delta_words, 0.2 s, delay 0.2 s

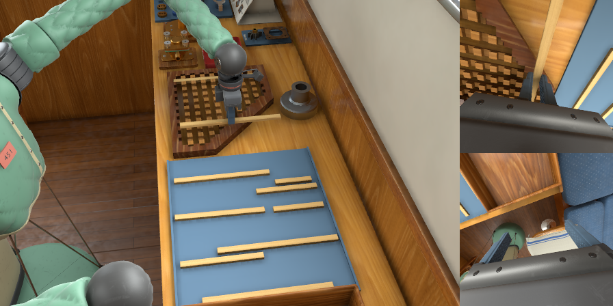R -146 797 330, 0 100 0, 2 0 -100, 110. L 4 948 1118, 0 100 0, 13 0 -99, 15. Base. Camera 1871, 0 70 71, 100 0 0

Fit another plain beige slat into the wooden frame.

R right 0 tipaway 0 L left 18 down 1 away 103 tipaway 0 close 15
